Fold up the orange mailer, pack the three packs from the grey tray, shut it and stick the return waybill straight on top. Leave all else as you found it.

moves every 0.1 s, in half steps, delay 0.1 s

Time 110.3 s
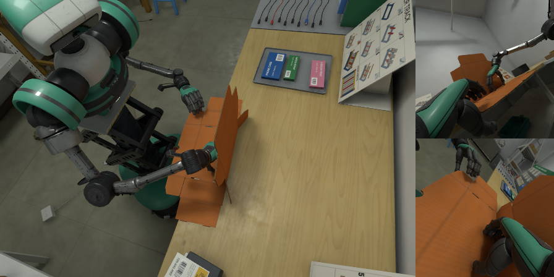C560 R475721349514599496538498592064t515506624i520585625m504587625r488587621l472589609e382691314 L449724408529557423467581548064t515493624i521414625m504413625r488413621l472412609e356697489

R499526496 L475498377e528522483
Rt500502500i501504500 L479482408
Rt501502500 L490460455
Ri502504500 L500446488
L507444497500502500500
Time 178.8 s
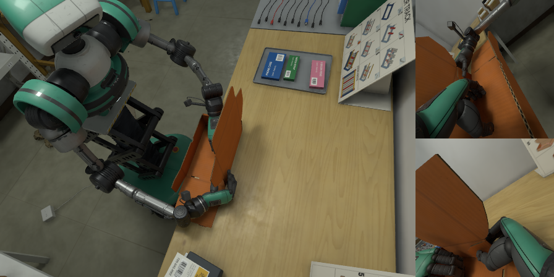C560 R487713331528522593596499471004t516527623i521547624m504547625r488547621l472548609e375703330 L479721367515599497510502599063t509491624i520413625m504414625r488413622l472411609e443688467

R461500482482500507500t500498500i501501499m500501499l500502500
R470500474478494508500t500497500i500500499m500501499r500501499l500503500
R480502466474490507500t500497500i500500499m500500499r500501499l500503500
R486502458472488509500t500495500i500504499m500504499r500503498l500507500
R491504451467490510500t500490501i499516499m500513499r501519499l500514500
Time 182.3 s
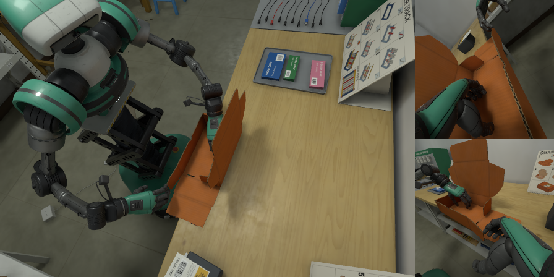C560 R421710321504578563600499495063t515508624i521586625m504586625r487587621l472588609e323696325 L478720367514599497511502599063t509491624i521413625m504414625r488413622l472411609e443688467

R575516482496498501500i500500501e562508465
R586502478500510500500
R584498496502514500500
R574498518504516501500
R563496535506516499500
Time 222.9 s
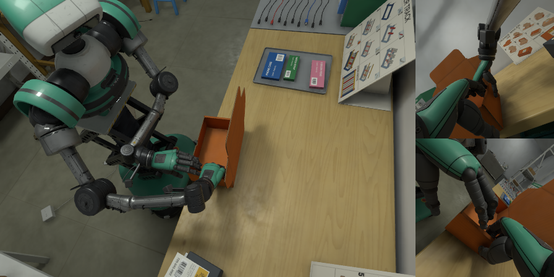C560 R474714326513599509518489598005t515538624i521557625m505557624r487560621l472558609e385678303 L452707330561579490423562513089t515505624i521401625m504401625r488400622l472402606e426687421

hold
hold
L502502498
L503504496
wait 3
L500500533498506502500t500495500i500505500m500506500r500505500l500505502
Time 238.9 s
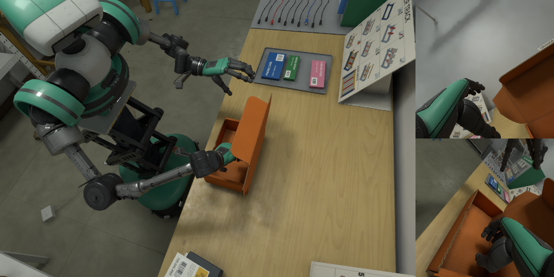C560 R487704338512599495550498587036t515521624i522573625m504573625r487573622l472575609e390677305 L502667394568568472434573518096t515510624i521397625m504396625r487395622l472397603e433692487

R424434461506548499500 L513548592511494529500
R416442451506550499500 L513550598510494533500e480464580
R413458442508548500500 L513550598510494533500e481456578
R411470434508544502500 L515550599510494533500e480454573
R410484429506542501500 L516552597510494531500e477454567
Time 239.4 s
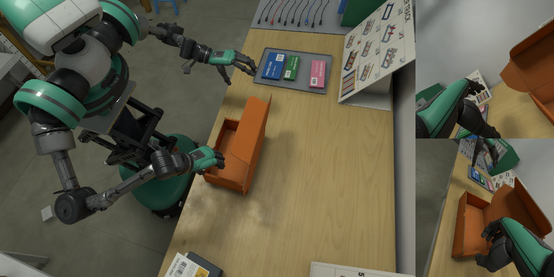C560 R470692328511599496577494563036t515521624i522573625m504573625r487573622l472575609e371674294 L505678415552583480419555520096t515510624i521397625m504396625r487395622l472397603e428685502

R410492427506540501500 L516552597510492531500e478450561
R423496434504534501500e383406473 L514544584509494528500e483454548
R441500448504524503500e411416485 L511534569508494522500
R453502460504520503500e436470504 L509530557507496518500
R453506460504520503500e448536525 L512530555507496518500
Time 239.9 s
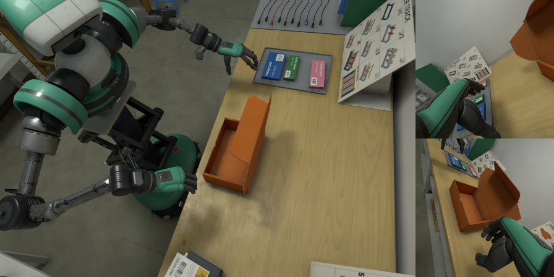C560 R450689312510599497593491536036t515521624i522573625m504573625r487573622l472575609e342656287 L507690437531594489407533519096t515510624i521397625m504396625r487395622l472397603e423674516

R439508445504526501500e442580546 L513538570508496524500
R424510430504532501500 L514544584509494528500
R415510424504536501500 L513548588511494529500
R418506431504536503500 L513542580509494526500
R433504444506532503500 L510534565508496520500
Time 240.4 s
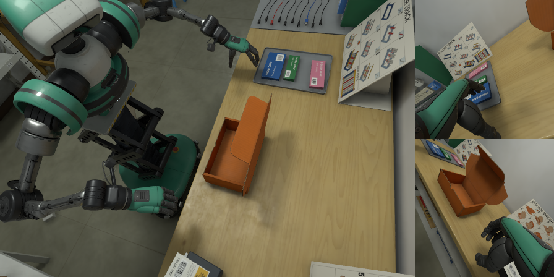C560 R432690296511599499599490510036t515521624i522573625m504573625r487573622l472575609e324675301 L509701457509600497402509516096t515510624i521397625m504396625r487395622l472397603e420664523

R451502458504526503500 L509524547505498515500
R474500477502514502500 L505514525
R489500492
hold
R500502500
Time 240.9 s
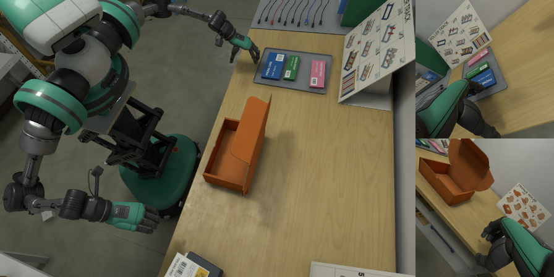C560 R424690289509600499599491495036t515521624i522573625m504573625r487573622l472575609e321678305 L510706465500600500401500515096t515510624i521397625m504396625r487395622l472397603e420663523

hold
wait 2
R498498502 L496498501
L495498503
hold
hold
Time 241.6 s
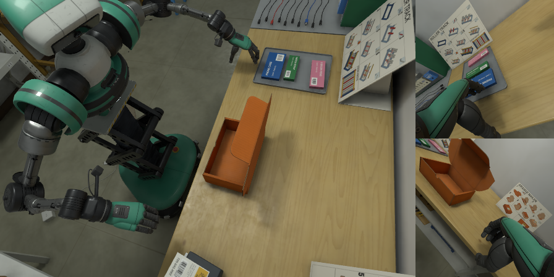C560 R424690289509600499599491495036t515521624i522573625m504573625r487573622l472575609e321678306 L510706466500600500401500515096t515510624i521397625m504396625r487395622l472397603e420662524

hold
B501503498
B506513491
B512528481
B519542472
B523551466
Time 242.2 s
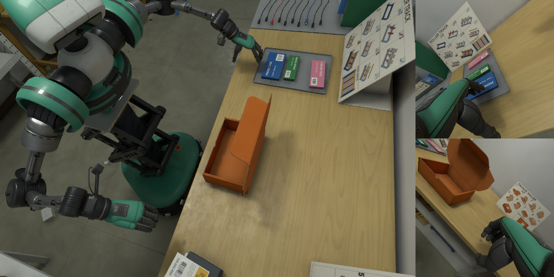C560 R424691293509600500599491490036t515521624i522573625m504573625r487573622l472575609e323678315 L518705466501600500402501519096t515510624i521397625m504396625r487395622l472397603e431662529

B526556463
B525555463
B523548467
B517537474
B511524483
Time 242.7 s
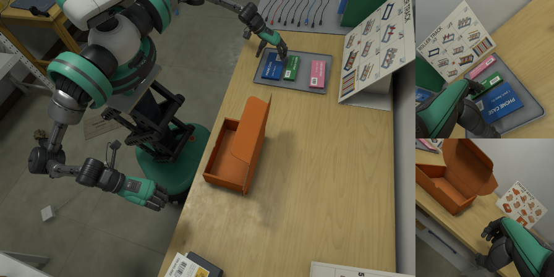C560 R430690307508600498598491480036t515521624i522573625m504573625r487573622l472575609e330678336 L542706468500600499405500530096t515510624i521397625m504396625r487395622l472397603e459662538

hold
hold
hold
L496496497
hold
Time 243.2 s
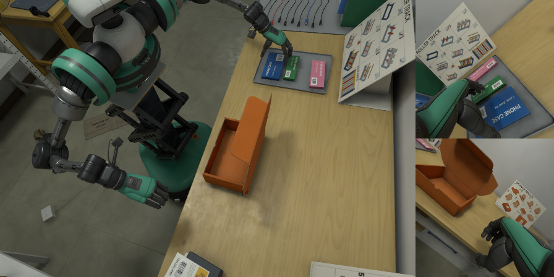C560 R430690308509600498597491478036t515521624i522573625m504573625r487573622l472575609e332678342 L545705466500600500405500532096t515510624i521397625m504396625r487395622l472397603e467662540

R504498503
hold
hold
hold
hold
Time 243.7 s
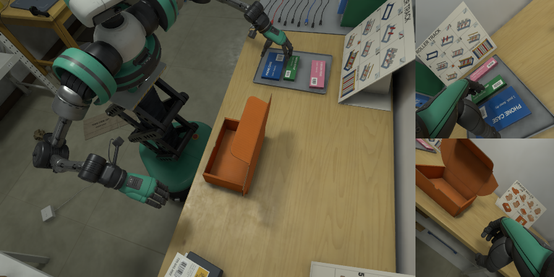C560 R431690308509600498597491478036t515521624i522573625m504573625r487573622l472575609e332678342 L546706467500600500405500532096t515510624i521397625m504396625r487395622l472397603e467662540

L501524496500502500500t500497501i500501500m500501500l500501500
L501546494500504500500t500496501i500502500r500505500l500503502
L499558494t500489502i500504501m500503500
L500552498500502500500t500498500i500503500r500501500l500497498
L500542500t500496501i500504501r500501500l501500500
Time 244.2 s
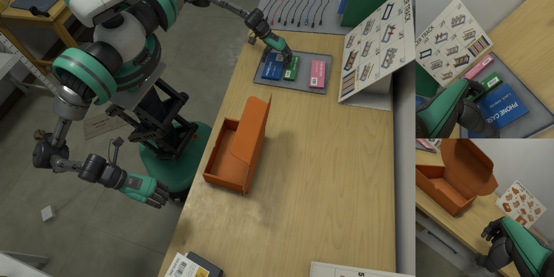C560 R431690308509600498597491478036t515521624i522573625m504573625r487573622l472575609e332678342 L546715466500600500406500534087t515502625i521401626m504399625r487399622l472399604e466666538

L500528500t500487501i500508501m500504500l500501501
L496526501502500502500t500502500i500499500m500501501
L498528502t500506498i500497499
Lt500510498
Lt500504499i500497499m500502502
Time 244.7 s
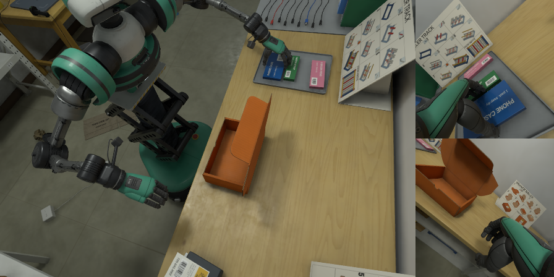C560 R430690308509600498597491478036t515521624i522573625m504573625r487573622l472575609e332678342 L547717466504600499406504534087t515504625i521403626m504400624r487400622l472401605e465667538

Lt500501500i500497499
Lt500499500
Lm500501503
Lt500495500i500507501m500508502r500505500l500504502
Lt500490500m500507501r500510500
Lt500495500i500506500r500504500l500504502
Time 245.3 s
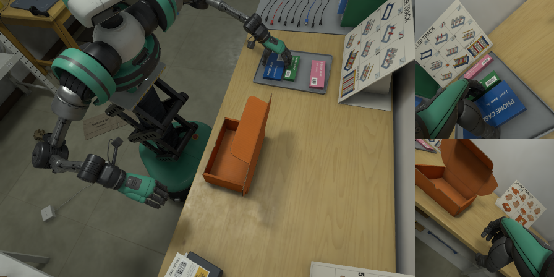C560 R430690308509600498597491478036t515521624i522573625m504573625r487573622l472575609e332678342 L547717466505600499406505534088t515505624i521401625m504401624r487402622l472403606e465668538

Lt500496500i500505500m500507501r500504500l500504502
Lt500497500i500506500r500503500
Li500507501m500507502
Lm500507502
hold
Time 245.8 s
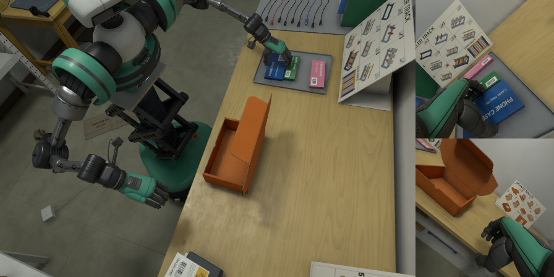C560 R430690308509600498597491478036t515521624i522573625m504573625r487573622l472575609e332678342 L547717465505600499406505534077t515497624i521405625m504404624r487410622l472408608e465668538

Li500502500m500501501
Lt500494500i500504500m500501500
Lt500491500i500507501m500501500
Lt500492500r500503500l501503501
hold
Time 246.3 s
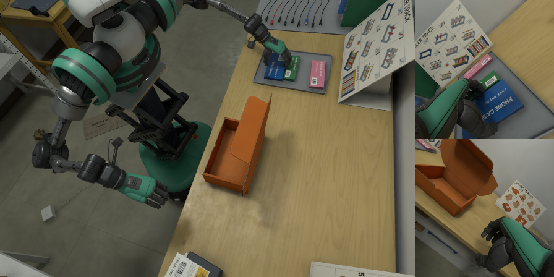C560 R430690308509600498597491478036t515521624i522573625m504573625r487573622l472575609e332678342 L547717466504600498406504534073t515494624i521403624m504407625r487411622l472409608e465668538

Lm501503500
Lr500501500l500501500
hold
hold
L495514503t500497500i500505501m500502500
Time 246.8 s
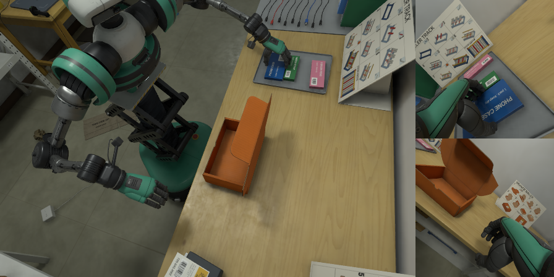C560 R430690308509600498597491478036t515521624i522573625m504573625r487573622l472575609e332678342 L547717466504600498406504534073t515493624i521403625m504407625r488414622l473412609e465668538

L495504503t500501500i500499500m500501500
L495494503m500499500r500499500l500499500
L495486503504500509500t500503500i500499500m500498500r500498500l500498500
L491476506507496518500t500503500i500498500m500497500r500497500l500498499
L486474511511494529500t500508500i500496500m500495500r500491500l500494497
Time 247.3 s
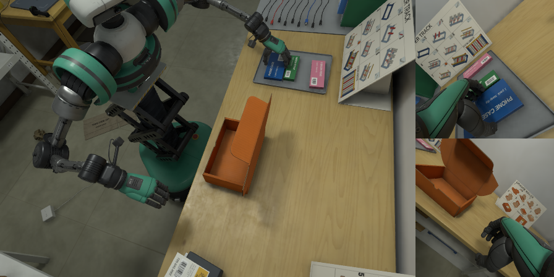C560 R431690308509600498597491478036t515521624i522573625m504573625r487573622l472575609e332678342 L546716466500600500406500534075t515494624i521402624m504406625r487413622l472410609e466667538

L482486511508496522500t500511500i500495500m500493500r500488500l500490496
L480504508504500511500i500498501m500496500
L485516505t500505500i500502501m500499500l499493497
L491514504
L496510501
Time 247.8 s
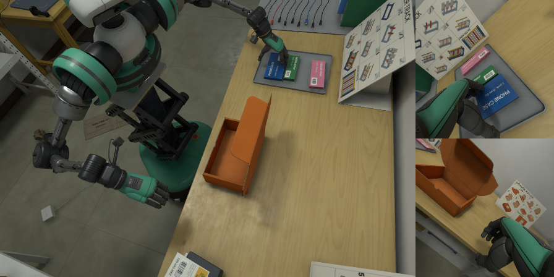C560 R431690308509600498597491478036t515521624i522573625m504573625r487573622l472575609e332678342 L542714468487599505406486531093t515506624i521397625m504399625r487400622l472401605e468665538

L496508501m500501501r500499500
L491508502l500499500
L485508505
L480508508m501503501
L478508510m501505501
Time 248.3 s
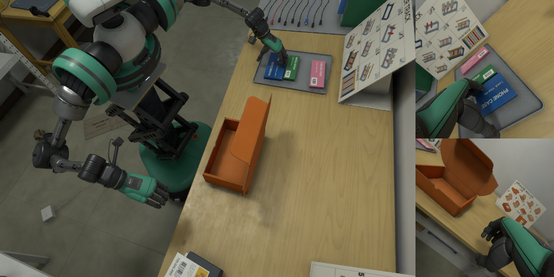C560 R430690308509600498597491478036t515521624i522573625m504573625r487573622l472575609e332678342 L540714469488599504406488531094t515507625i521399625m504396625r487399622l472401605e467664539

L478508508m500506501
L482508507m500507502
L489506504m500507502
L493504503m500507502
L495496503m500507501
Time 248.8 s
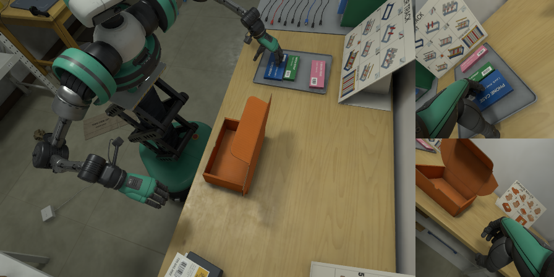C560 R430690308509600498597491478036t515521624i522573625m504573625r487573622l472575609e332678342 L537714470489599504406488532093t515507625i521399625m504398625r487399622l472401605e465660542

L498484502
L509468498m500504500
L520460494498500498500m500498499
L533476490494498487500m500496499
L539496489490498476500m500496499
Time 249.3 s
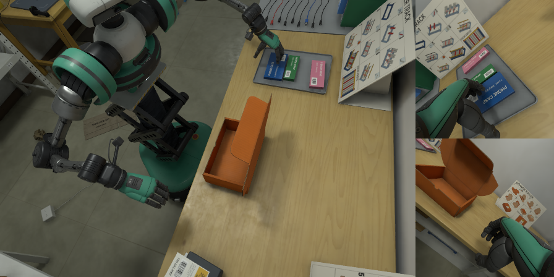C560 R431690308509600498597491478036t515521624i522573625m504573625r487573622l472575609e332678342 L539708469489599504406488531091t515507625i521399625m504403626r487399622l472401605e467660541

L528506491492500478500
Lm500499500
hold
hold
L513508498502500502500
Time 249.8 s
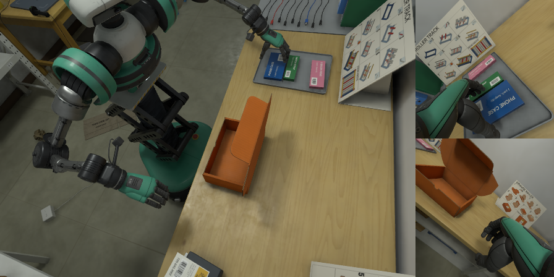C560 R431690308509600498597491478036t515521624i522573625m504573625r487573622l472575609e332678342 L544709468500600500405500531092t515507625i521399625m504400625r487399622l472401605e466661541

L523518496501502504500
L526526493501502504500
L520528492501502504500
L511524494
L504520499
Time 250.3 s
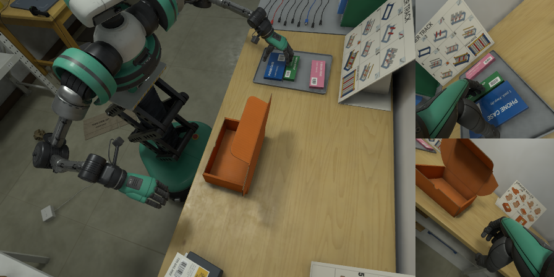C560 R431690308509600498597491478036t515521624i522573625m504573625r487573622l472575609e332678342 L548713467497600501405497532092t515507625i521399625m504400625r487399622l472401605e468667537

L500516502
L498514502
L495514503
L491512502
L489512506
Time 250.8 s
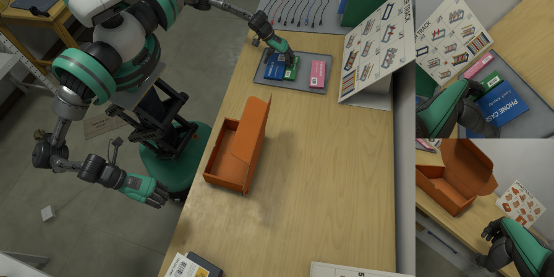C560 R430690308509600498597491478036t515521624i522573625m504573625r487573622l472575609e332678342 L549716467499600500405499533093t515507625i521399625m504399624r487399622l472401605e467668537

L484512507
L482510507m500503502
L480510506
L480510508i500501500m500508502
L480510508m500510502
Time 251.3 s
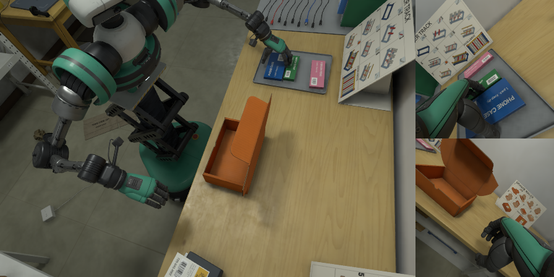C560 R430690308509600498597491478036t515521624i522573625m504573625r487573622l472575609e332678342 L546716467499600500406499533096t515507625i521399625m504392624r487399622l472401605e466665539

L484510507m500512502
L491508504m500511502
L500498502m500509501
L504490499500500500500
L507480497
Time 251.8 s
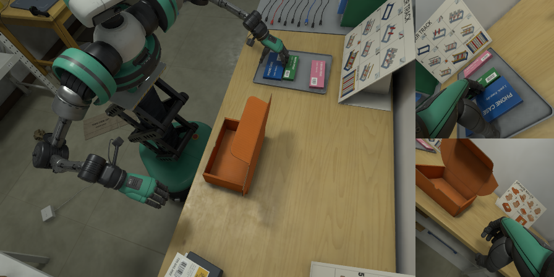C560 R431690308509600498597491478036t515521624i522573625m504573625r487573622l472575609e332678342 L544716468498600501406498533090t515507625i521400625m504403626r487399622l472401605e465664540

L509472496499500496500m500499500
L507480497m500495499
L502492498m500494499
hold
hold
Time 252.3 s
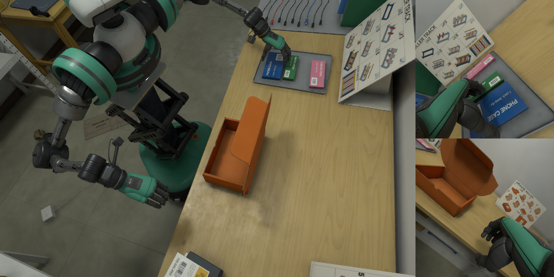C560 R431690308509600498597491478036t515521624i522573625m504573625r487573622l472575609e332678342 L545712468500600500405500533091t515507625i521400625m504402625r487399622l472401605e466663540

L496506501500498500500
L494512501
L496516501
L500516500
L500516500
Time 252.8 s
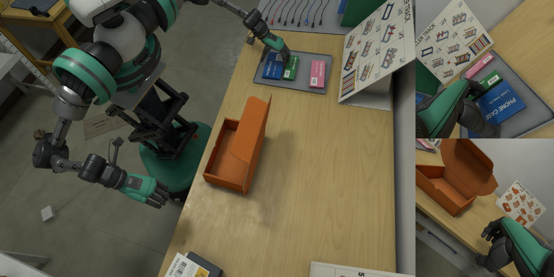C560 R431690308509600498597491478036t515521624i522573625m504573625r487573622l472575609e332678342 L545714468500600500405500532092t515507625i521400625m504400625r487399622l472401605e465664540

L500514500
L500510500
L500510500
L498512500
L498516502e500498500
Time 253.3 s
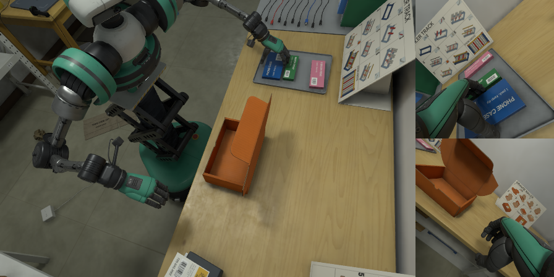C560 R430690308509600498597491478036t515521624i522573625m504573625r487573622l472575609e332678342 L545716468501600500405501532092t515507625i520400625m504400625r487399622l472401605e465665540

L498518502
L497520504i501500500
L495522503
L495524503
Li502501501
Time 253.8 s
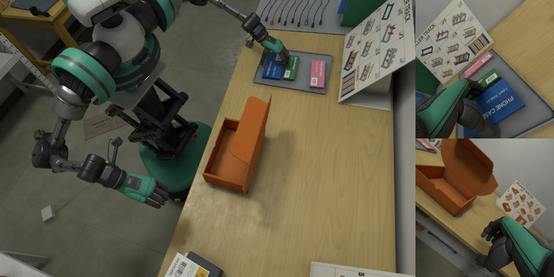C560 R430690308509600498597491478036t515521624i522573625m504573625r487573622l472575609e332678342 L544717468503600499405503532093t515507625i520398625m504400625r487399622l472401605e464664541

Li502502501
Li502503501
hold
Li502505502
L499516504504500513500i502506502
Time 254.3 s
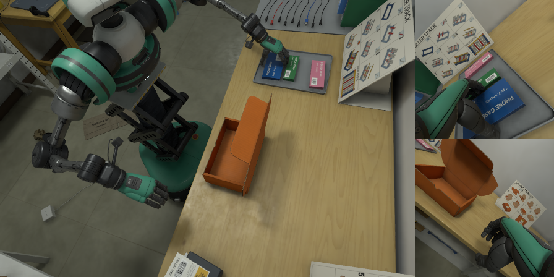C560 R430690308509600498597491478036t515521624i522573625m504573625r487573622l472575609e332678342 L544717467504600499405504532093t515507625i521397625m504400625r487399622l472401605e464664541

L502510502507500518500
L504504501508500522500i502507501
L506502499510500524500i501507501
L507504497508500522500i501507501
L507508495507500516500
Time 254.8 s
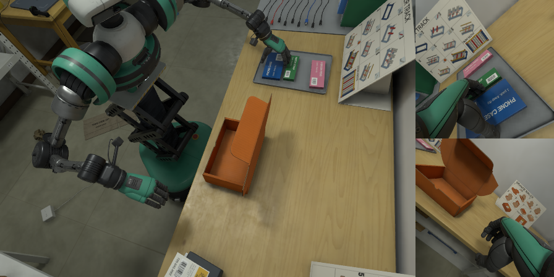C560 R430690308509600498597491478036t515521624i522573625m504573625r487573622l472575609e332678342 L546715467493600502405492531092t515507625i522400625m504400625r487399622l472401605e468666537

L509512496i500505501
L513514494
L515514495m500497500
L517516495i500499500m500495500
L513516496i500497500m500494500
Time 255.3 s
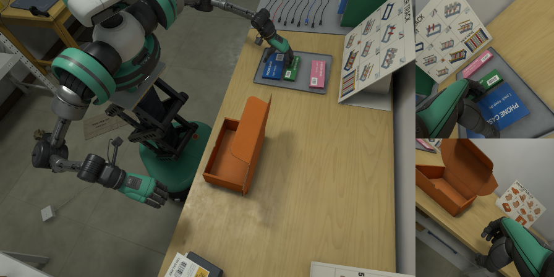C560 R430690308509600498597491478036t515521624i522573625m504573625r487573622l472575609e332678342 L549715466491600503405490531088t515507625i522405626m504403625r487399622l472401605e471669533

L508516500i500497500m500494500
L500510502i500498500m500495500
L495500503502500502500
L491494506500500498500i499499500
L484488509496500491500
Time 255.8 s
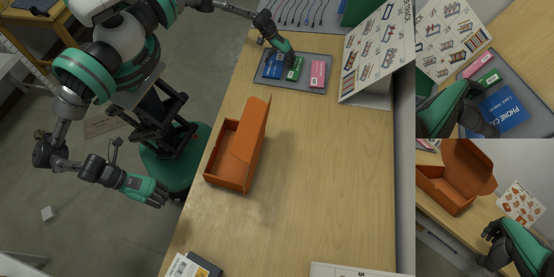C560 R430690308509600498597491478036t515521624i522573625m504573625r487573622l472575609e332678342 L549715466491600503406490531093t515507625i522400626m504398626r487399622l472401605e471670532

L478486510494500487500m500501500
L478490506496500487500m500503500
L487494504498500491500
hold
hold
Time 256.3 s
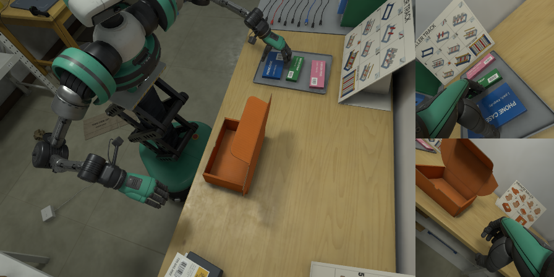C560 R430690308509600498597491478036t515521624i522573625m504573625r487573622l472575609e332678342 L546712467500600500405500531092t515507625i521400626m504399625r487399622l472401605e467664539

hold
hold
L502510502
L503520505
L501526504
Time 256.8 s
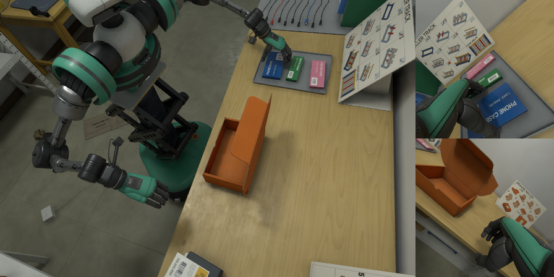C560 R430690308509600498597491478036t515521624i522573625m504573625r487573622l472575609e332678342 L546714468500600500405500532092t515507625i521400626m504399625r487399622l472401605e466664539

L500526502
L500522500
L500516500
L500510500
L500508500
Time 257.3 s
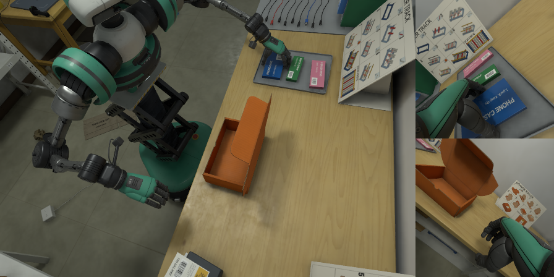C560 R431690308509600498597491478036t515521624i522573625m504573625r487573622l472575609e332678342 L546719468500600500405500532092t515507625i521400626m504399625r487399622l472401605e466666539

hold
hold
hold
Lt500495500i500504500m500505500r500504500l500505502
Lt500490500i500509500m500511500r500510500
Lt500490499i500509499m500511500r500511500l500505502
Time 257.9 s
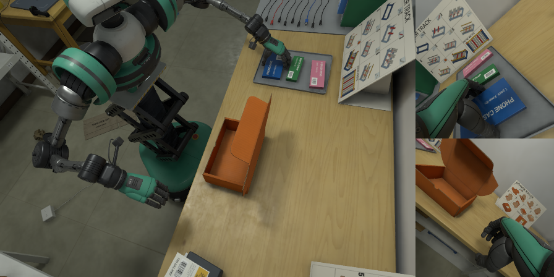C560 R431690308509600498597491478036t515521624i522573625m504573625r487573622l472575609e332678342 L546720468500600500405500532085t515503625i521403626m504402625r487402622l473405607e465667539

Lt500498500i500504500m500505500r500504500l500502501
Lt500498501i500497500m500499500r500499500l499499500
Lt500492502i500499501m500499500r500499500
Lt500486501i500503500m500501500r500501500
Lt500489500r500501500
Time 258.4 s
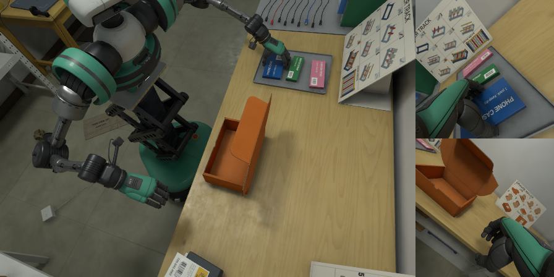C560 R431690308509600498597491478036t515521624i522573625m504573625r487573622l472575609e332678342 L546720468500600500405500532078t516499625i521406626m504406625r487406622l472408608e465666539

Lt499491500m500504500
Li500505501r500502500
Lt499489501i500506501m500506500l500502501
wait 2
L500496502
L500486502
L500464500
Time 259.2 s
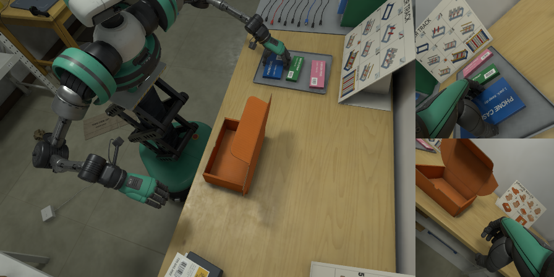C560 R431690308509600498597491478036t515521624i522573625m504573625r487573622l472575609e332678342 L546720468500600500405500532077t515499625i521407626m504407625r487407622l472410609e465666539

L499444496
L491438484
L480442466
L462446434
L445448404500502500500
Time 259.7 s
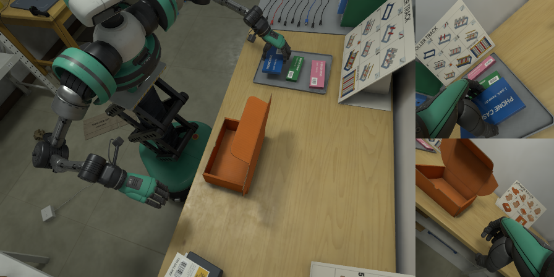C560 R431690308509600498597491478036t515521624i522573625m504573625r487573622l472575609e332678342 L545708465500600500405500531077t515499625i521407626m504407625r487407622l472410609e467663539

L430452376
L421456362500502500500
L417464353500502500500
L416472355500504500500
L420482364
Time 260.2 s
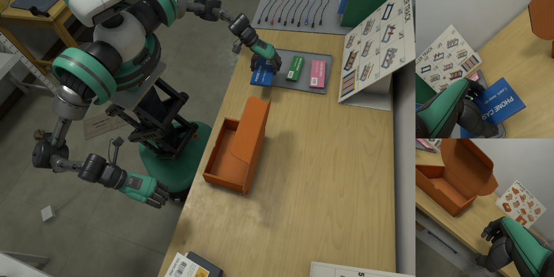C560 R431690308509600498597491478036t515521624i522573625m504573625r487573622l472575609e332678342 L526696432500600500405500532077t515499625i521407626m504407625r487407622l472410609e479679513

L426490376e528526379
L430498380500502502500e519518383
L431500383e511512382
L436500380
L443500375
